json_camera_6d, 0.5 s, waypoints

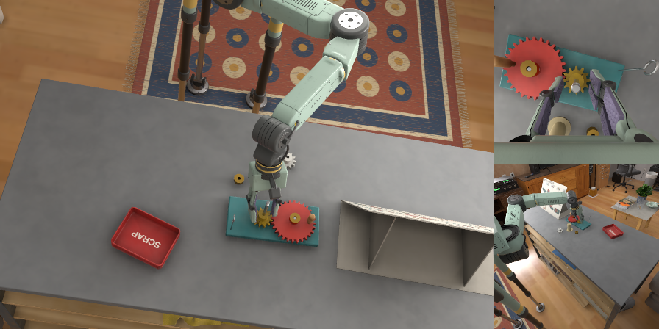R 41 116 1561, -6 75 65, -98 9 -20, 45. Base. Camera 1461, 13 -48 -87
{"arm": {"position": [0.041, 0.116, 1.561], "rotation": [0.211, 0.649, -0.731, -0.975, 0.093, -0.199], "gripper": 0.045}, "base": [0.000, 0.000, 0.000]}

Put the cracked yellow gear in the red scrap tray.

{"arm": {"position": [0.042, 0.116, 1.561], "rotation": [0.212, 0.648, -0.731, -0.975, 0.093, -0.200], "gripper": 0.016}, "base": [0.000, 0.000, 0.000]}
